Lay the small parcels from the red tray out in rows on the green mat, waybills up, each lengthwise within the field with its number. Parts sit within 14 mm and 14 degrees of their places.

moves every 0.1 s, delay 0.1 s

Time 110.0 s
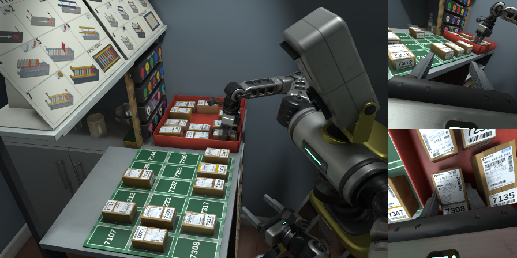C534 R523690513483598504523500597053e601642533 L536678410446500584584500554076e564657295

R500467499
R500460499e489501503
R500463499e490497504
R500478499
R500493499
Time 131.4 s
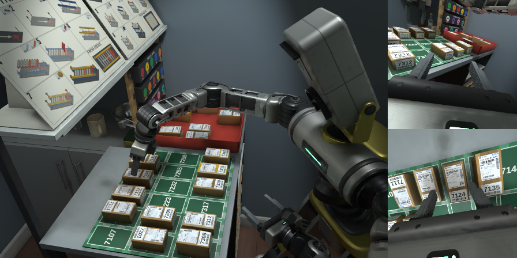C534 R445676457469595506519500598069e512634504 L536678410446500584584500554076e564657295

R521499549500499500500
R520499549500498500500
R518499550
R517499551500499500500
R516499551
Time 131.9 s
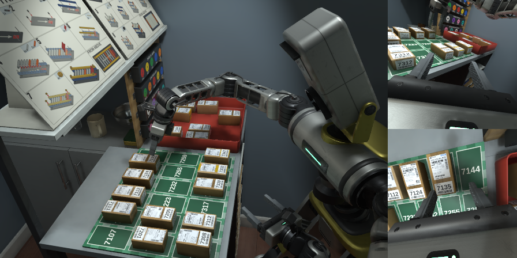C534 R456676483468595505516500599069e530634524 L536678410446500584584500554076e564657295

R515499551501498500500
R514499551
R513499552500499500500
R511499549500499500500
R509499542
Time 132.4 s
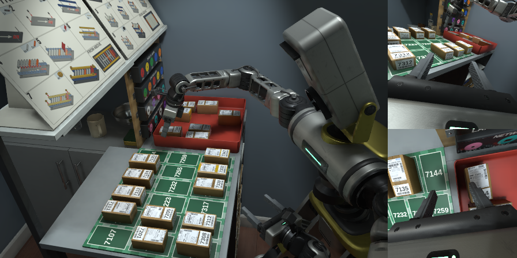C534 R465675511468595504514500599069e549633534 L536678410446500584584500554076e564657295

R507499529
R503500513500500500500
R500500503
hold
hold
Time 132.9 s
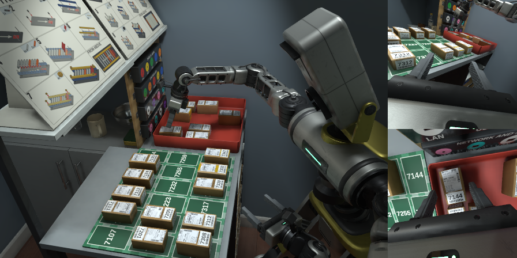C534 R468675524468595504513500599069e555632536 L536678410446500584584500554076e564657295

R498513501500500503500
R496527501501499505500
R496534503501500504500
R497533502500500502500
R498523501
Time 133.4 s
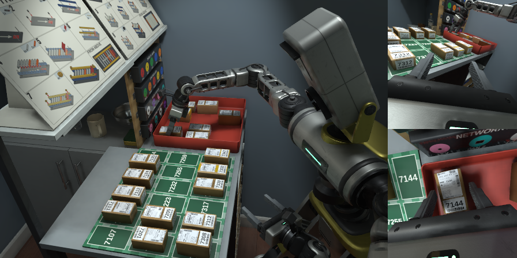C534 R466686525463593505513500599069e557632536 L536678410446500584584500554076e564657295

R499510500
R500502500
hold
R500500500500500500482
hold
hold
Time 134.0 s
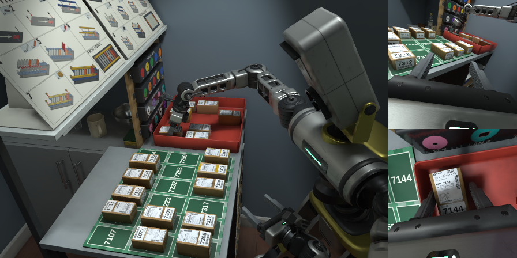C534 R466690525463593505512500599059e557632536 L536678410446500584584500554076e564657295

hold
R500498501
R500483500500500500494
R500466500
R500459499
R500463499
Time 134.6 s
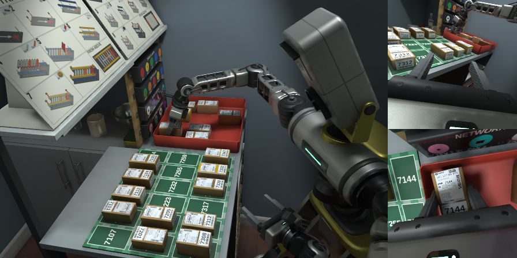C534 R466683525463593505513500599056e557632536 L536678410446500584584500554076e564657295

R500477499
hold
hold
hold
hold
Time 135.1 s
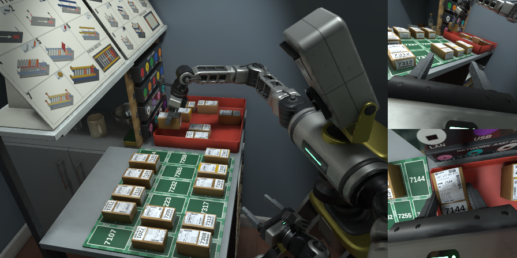C534 R466673525463593505512500599056e556632536 L536678410446500584584500554076e564657295

R496501485500501500500
R492502469500502500500
R489502458500503500500
R487503455500503500500
R485507455500503500500
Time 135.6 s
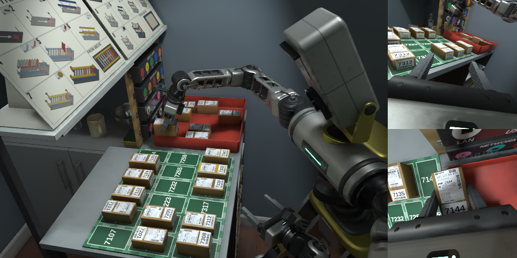C534 R462674511463593506516500599056e550633535 L536678410446500584584500554076e564657295

R483510458500503500500
R483515470500503500500
R482519485
R480525497500501500500
R479528502500501500500
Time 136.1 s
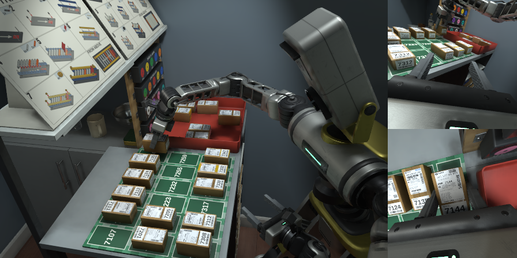C534 R452682496463593508520500598056e536637528 L536678410446500584584500554076e564657295

R486521503
R496512501
R500504500
hold
hold
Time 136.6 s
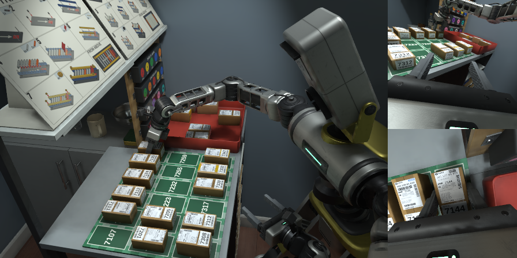C534 R448690497463593508521500598056e532640525 L536678410446500584584500554076e564657295

R500501501500500500510
R500501500500500500507
R500500500
hold
R505492499
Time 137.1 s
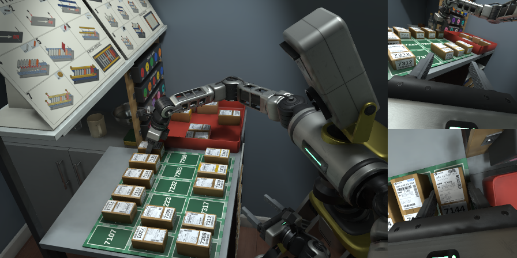C534 R448690497463593508521500598063e532640525 L536678410446500584584500554076e564657295

R514480497
R520473497
R520473499
R518479509500500500509
R517486526500501501500
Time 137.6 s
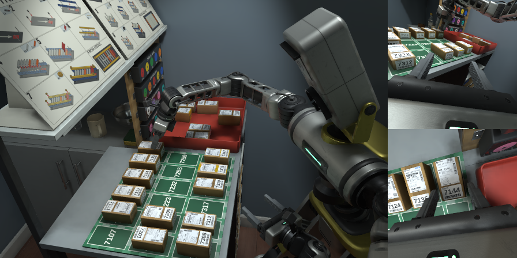C534 R456679496463593508521500598063e537637528 L536678410446500584584500554076e564657295

R516493540
R514497547
R513498549500500501500
R513499550500501501500
R513499550500501501500
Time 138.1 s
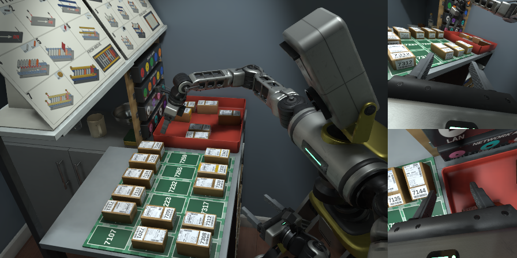C534 R464676519461592509522500597072e552633535 L536678410446500584584500554076e564657295

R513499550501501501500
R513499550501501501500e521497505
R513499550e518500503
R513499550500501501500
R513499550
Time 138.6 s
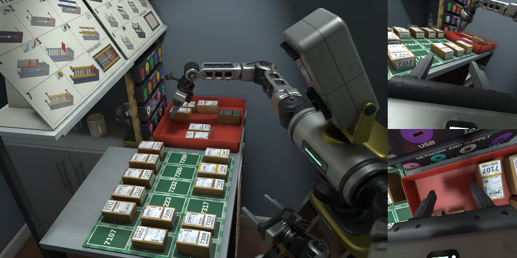C534 R471675546460591510524500597072e564630538 L536678410446500584584500554076e564657295

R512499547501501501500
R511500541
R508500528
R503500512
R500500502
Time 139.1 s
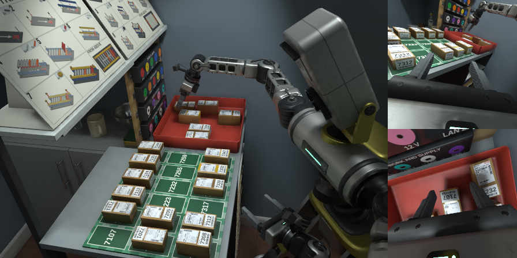C534 R477675566459591511525500597072e568629538 L536678410446500584584500554076e564657295

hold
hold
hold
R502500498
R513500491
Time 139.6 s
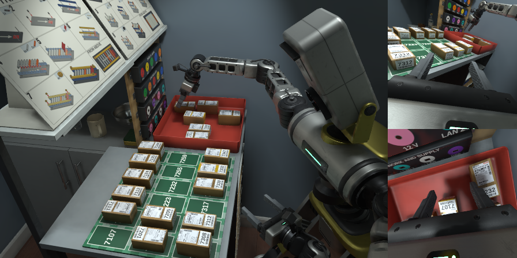C534 R477675566459591511525500597072e568629538 L536678410446500584584500554076e564657295

R524500484500501500500
R529499481e534497500
R526499482499501500500
R516500490
R506501497
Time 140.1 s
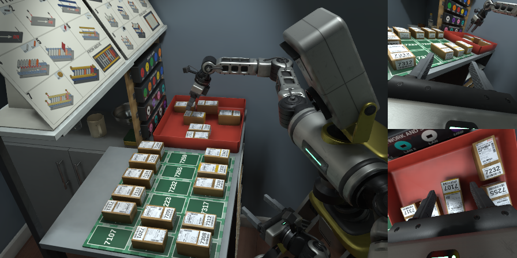C534 R489675558459591511526500596072e581628538 L536678410446500584584500554076e564657295

R500501499500500500500
hold
hold
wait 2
R501514499500500500497
R503528498
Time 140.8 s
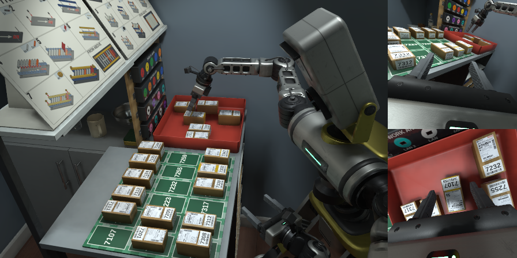C534 R490675558459591511526500596072e583627538 L536678410446500584584500554076e564657295

R504534498
R504532497
R502522498
R501511499
hold
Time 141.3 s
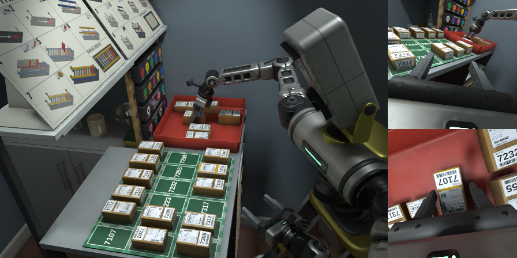C534 R491690557459591511526500596069e583627538 L536678410446500584584500554076e564657295

hold
R500500500500500500478
hold
hold
hold
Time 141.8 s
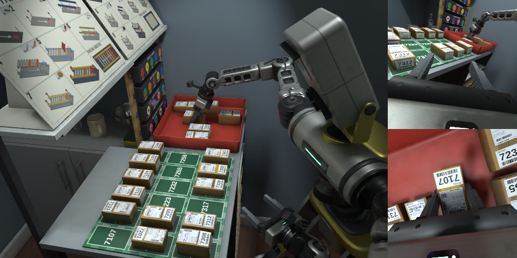C534 R491691556459591511526500596052e583627538 L536678410446500584584500554076e564657295

R500497500
R500482500500500500495e502502500
R500466500e504502500
R500460499
R500464499
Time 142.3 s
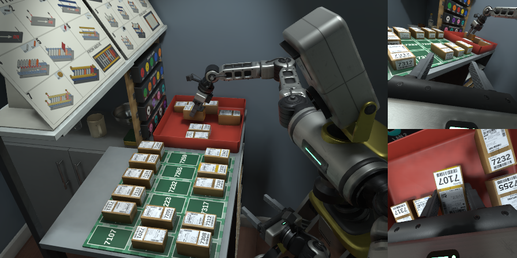C534 R491681557459590511526500596051e584628538 L536678410446500584584500554076e564657295

R500478499
hold
L500500500
hold
R499500498
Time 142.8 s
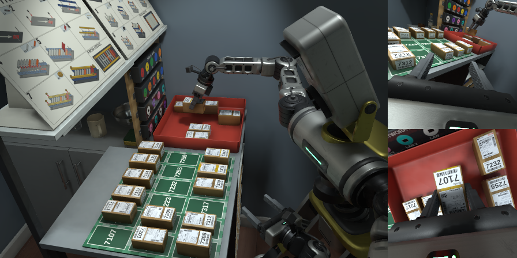C534 R491674556459591511526500596051e585627538 L536678410446500584584500554076e564657295

R493500484
R487500469
R483500458500499500500
R481501453
R480501450e475506501
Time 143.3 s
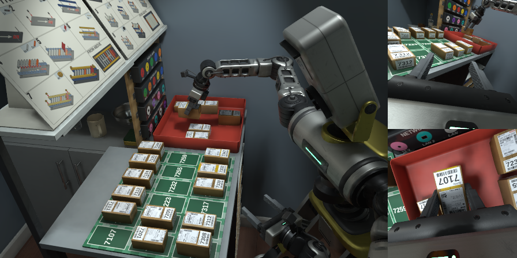C534 R485674542459590511526500597051e581626538 L536678410446500584584500554076e564657295

R481501450
R481500450500499500500
R480499450
R480500450
R480501451499499500500
